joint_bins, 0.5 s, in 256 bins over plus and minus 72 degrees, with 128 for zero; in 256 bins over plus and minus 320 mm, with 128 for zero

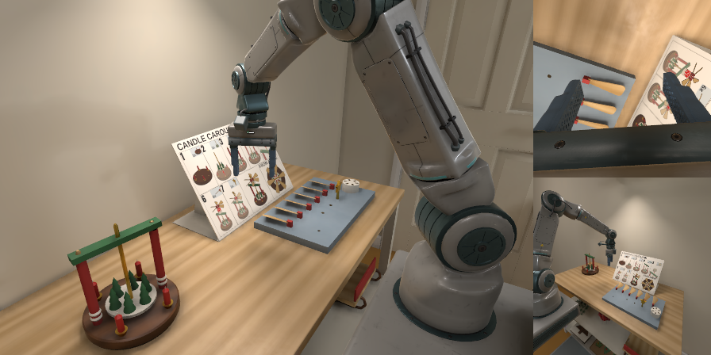R joints -31 26 -52 105 23 61 36, 522 -71 223, -1 0 -100, 91 42 0, 80. Torso joints 545. Base. Camera 58 556 544, 51 -76 -40, -83 -56 -1

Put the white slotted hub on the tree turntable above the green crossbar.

163 134 135 127 132 123 73 184 128 128 128 128
